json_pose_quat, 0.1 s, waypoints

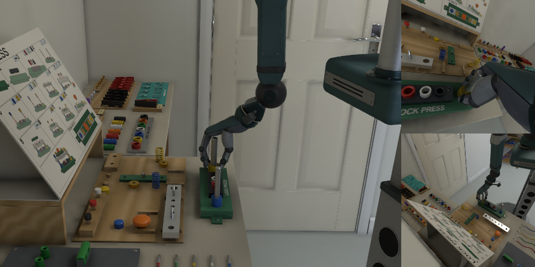R 260 407 41, -17 19 -97, 75 66 0, 22, tips 16 28 125, 24 65 125, 6 65 125. Base. Camera -768 759 558, 89 -27 -37, -28 -96 3
{"arm": {"position": [0.260, 0.407, 0.041], "rotation": [0.117, -0.406, -0.905, -0.054], "gripper": 0.022, "thumb": [0.016, 0.028, 0.125], "index": [0.024, 0.065, 0.125], "middle": [0.006, 0.065, 0.125]}, "base": [0.000, 0.000, 0.000]}

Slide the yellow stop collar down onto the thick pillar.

{"arm": {"position": [0.260, 0.407, 0.040], "rotation": [0.119, -0.404, -0.906, -0.053], "gripper": 0.036, "thumb": [0.016, 0.021, 0.125], "index": [0.024, 0.071, 0.125], "middle": [0.007, 0.072, 0.125]}}
